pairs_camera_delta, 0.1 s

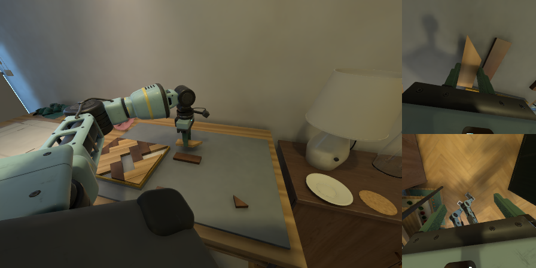R 364 426 -116, 1 85 53, 0 53 -85, 110. L -63 31 666, 1 85 53, -19 52 -83, 38. Base. Head 55 32. Camera 447, 0 -85 -53

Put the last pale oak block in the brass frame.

R: position x=+0 y=+0 z=+0 | L: position x=-35 y=+0 z=-14 rotation rx=+0.0 ry=-8.5 rz=-5.3 grip=-10 | head pan=-0.1 tilt=+0.0
